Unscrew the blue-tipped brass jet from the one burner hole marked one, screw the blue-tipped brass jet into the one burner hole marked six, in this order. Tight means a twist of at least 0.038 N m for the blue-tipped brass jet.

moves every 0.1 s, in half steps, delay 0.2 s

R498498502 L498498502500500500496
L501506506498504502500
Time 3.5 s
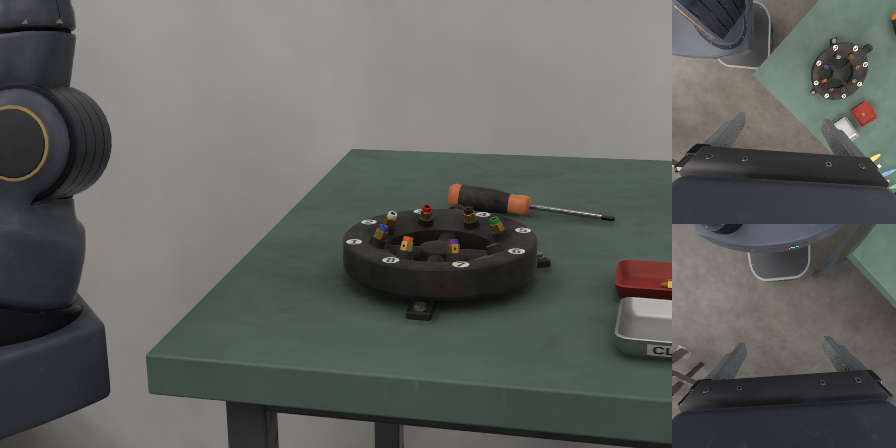C518 R421531422500600500589500546110e344482436 L486519492500600500589500546110e421478533

L507518514498512502500
L514532523495522503496
L522544531493530507500
L527548536493534507496
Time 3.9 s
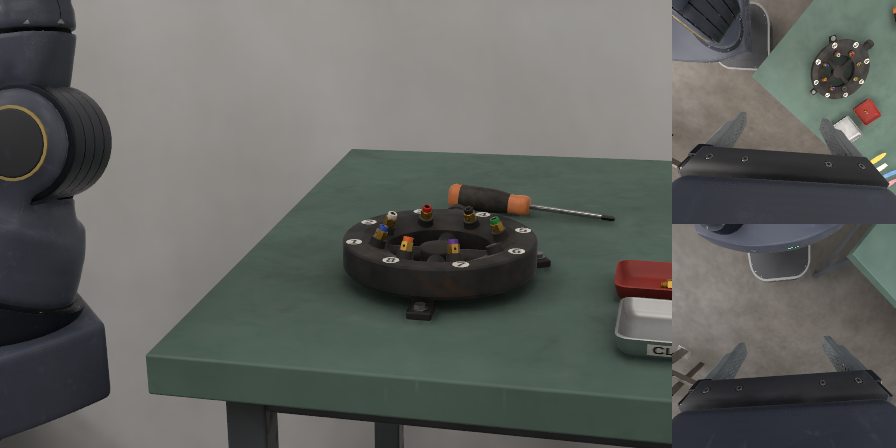C518 R421531422500600500589500546110e344482436 L488523495498600498593502537102e422478534

L531550539493534507500
L533548539493534507496
L533546539493536507500
L533546539493536507496
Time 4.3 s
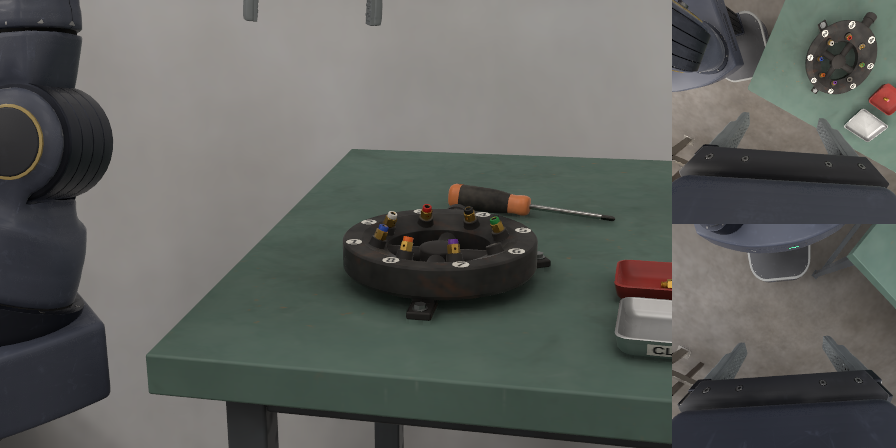C518 R421531422500600500589500546110e344482436 L495534503491599493599510512094e427478534

L533546539493534505500
L533548541491534506496
L533548539491536506500
L531548539493536505496
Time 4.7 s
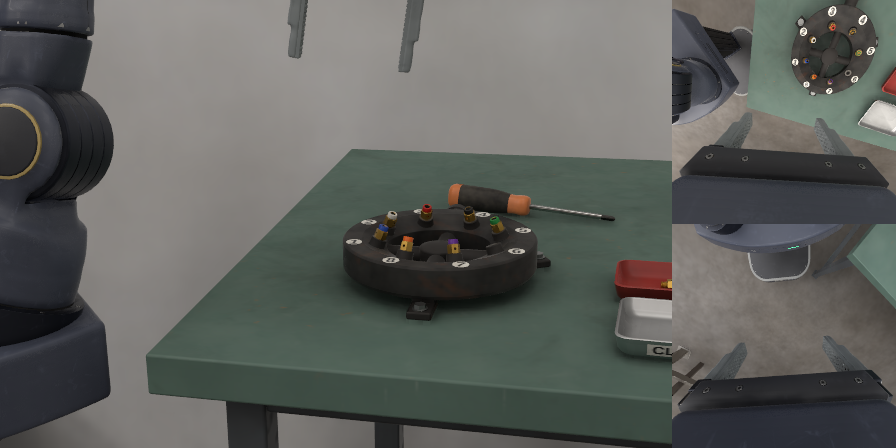C518 R421531422500600500589500546110e344482436 L503545512483598490598515484086e437478532

L529550538493534505500
L525550536493534507496
L522552533493536507500
L518558532493536507496
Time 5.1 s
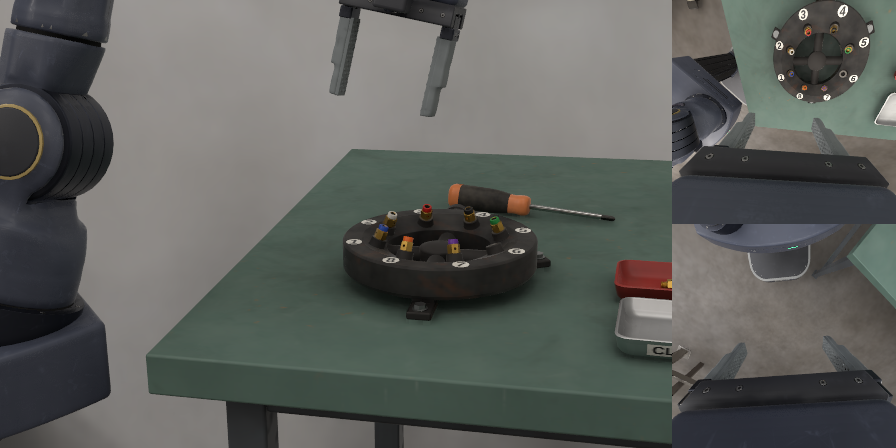C518 R421531422500600500589500546110e344482436 L510557520475596490589518458078e449480528

L514562529493534507500
L505562524493534505496
L496564518493536505500
L490556510493530505496
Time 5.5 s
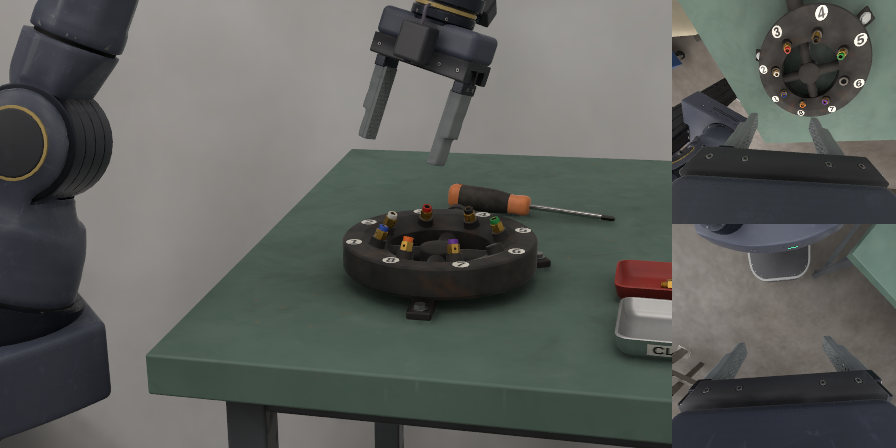C518 R421531422500600500589500546110e344482436 L514571526467594492573520434070e461484525

L487544504495522505500
L487530502498514502496
L488522500
L490512498500502500496
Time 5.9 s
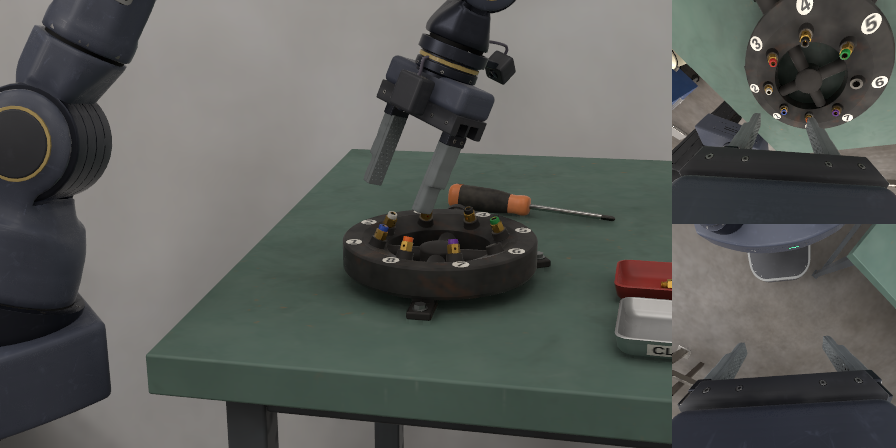C518 R421531422500600500589500546110e344482436 L512581527463593495559519422062e467486524

L496504499500500500500
L498500502500500500496
L498498502
L498496502500500500496
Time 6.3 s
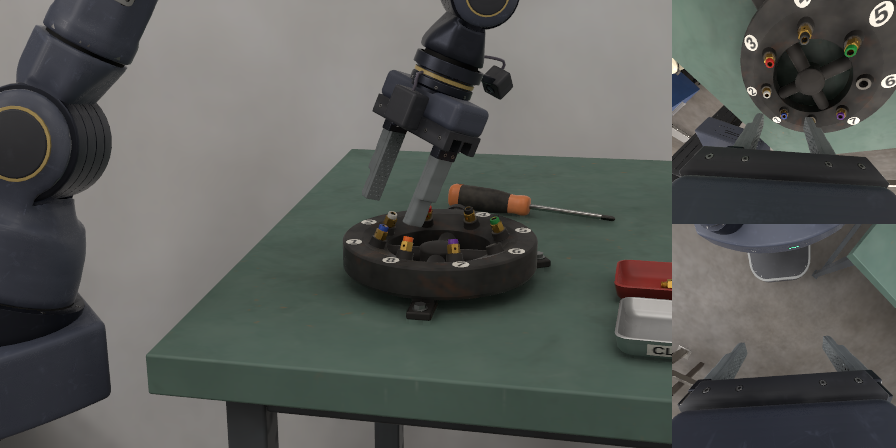C518 R421531422500600500589500546110e344482436 L511583527462593495558519421054e467486524

hold
L498498500500500498496
hold
L498498500500500500496
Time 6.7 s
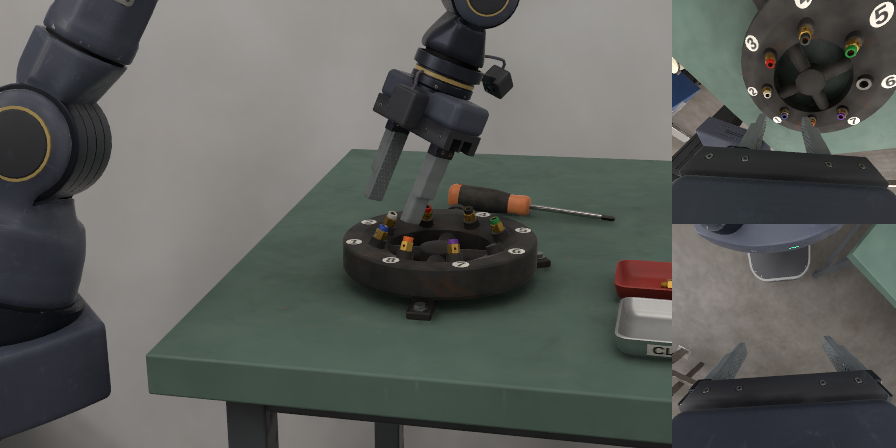C518 R421531422500600500589500546110e344482436 L511583527463593495559519421046e467486524

hold
L498498502498500500496
L496498501
L496498501500500500496
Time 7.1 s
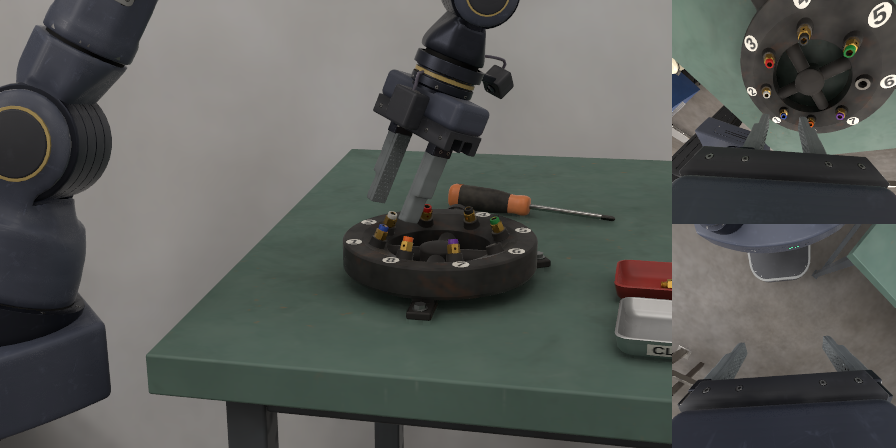C518 R421531422500600500589500546110e345482436 L511583527463593495558519421038e467486524

hold
L498498502500500500496
hold
L498500502500500500496
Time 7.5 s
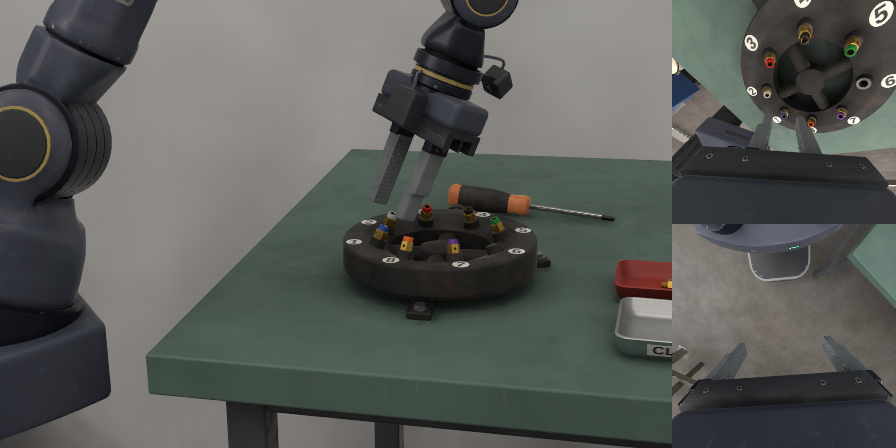C518 R421531422500600500589500546110e344482436 L511583527463593495558519421030e467486524

L494508499
L488520498500500500496
L486522497
L490520500500500498496
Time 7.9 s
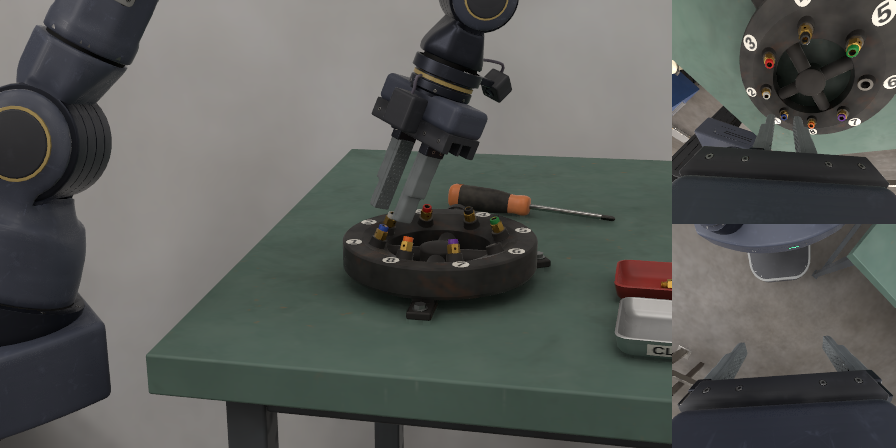C518 R421531422500600500589500546110e344482436 L510585527462592495558519421022e468487524

L492514500
L494508501500500500496
hold
L498500502500500500496
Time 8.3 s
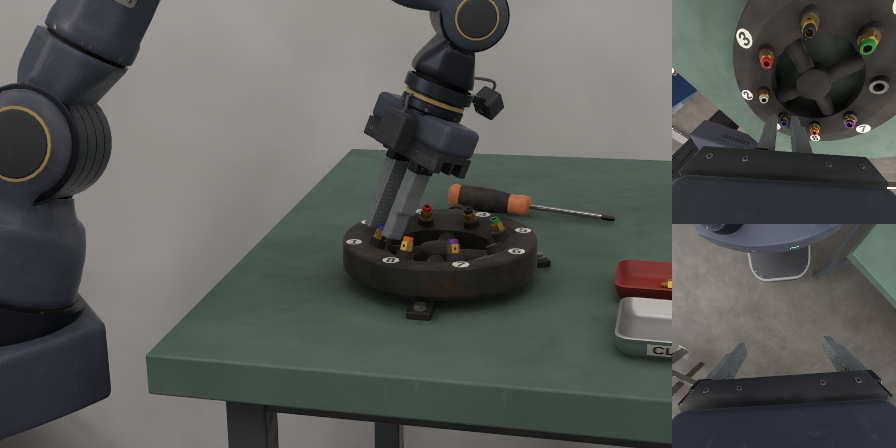C518 R421531422500600500589500546110e344482436 L508589526463593495558519421014e468487524

hold
L498498500500500500497
hold
hold
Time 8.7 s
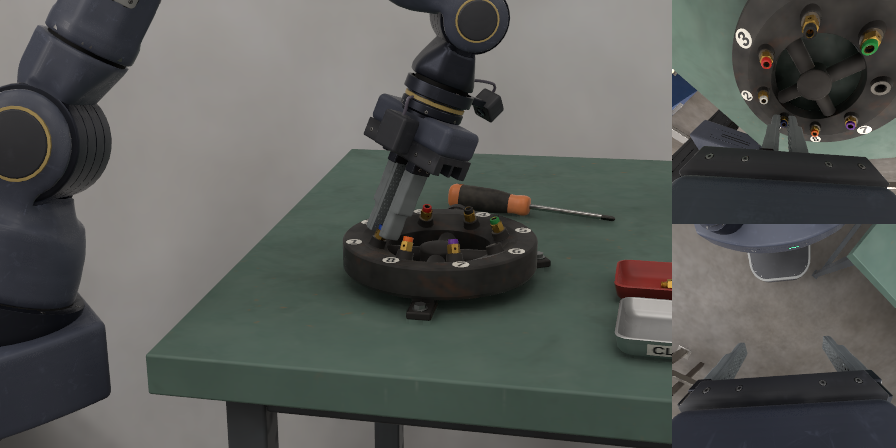C518 R421531422500600500589500546110e344482436 L508589526462592495558519421010e468487524

L498498500506484499500
L498498500512468500500
L498498500518452502500
L498498500524438503500
L498498500532422504500
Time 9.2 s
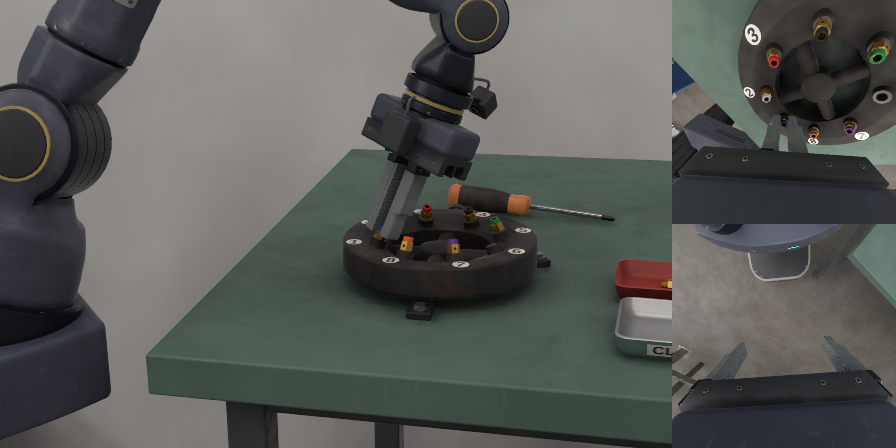C518 R421531422500600500589500546110e345482436 L508589526463593495570524433010e468487523

L498498500536410505500
L498498500536406505500
L498498500538404506500
L498498500538408506500
